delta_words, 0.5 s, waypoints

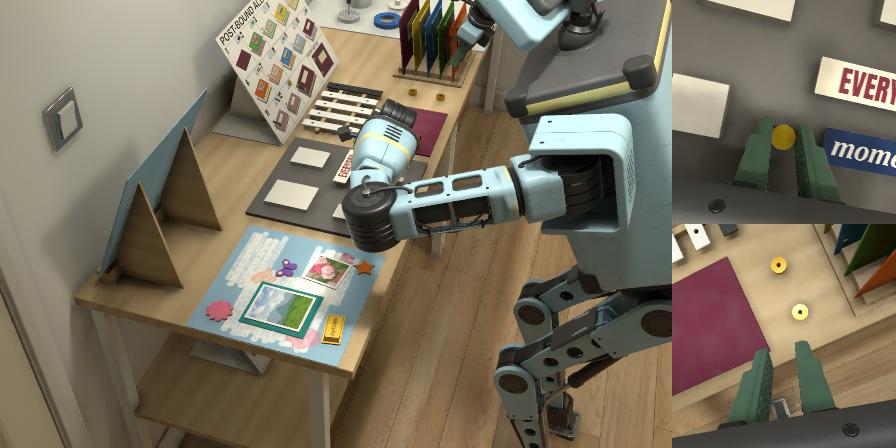R 290 998 1744, -31 93 20, 52 -1 85, 20. L 42 1108 1378, -33 94 12, 33 -1 94, 20. Base. Camera 1144, -1 66 75, 100 1 0

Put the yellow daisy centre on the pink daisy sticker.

L left 11 up 24 near 13 tipaway 0 close 7 B500500500
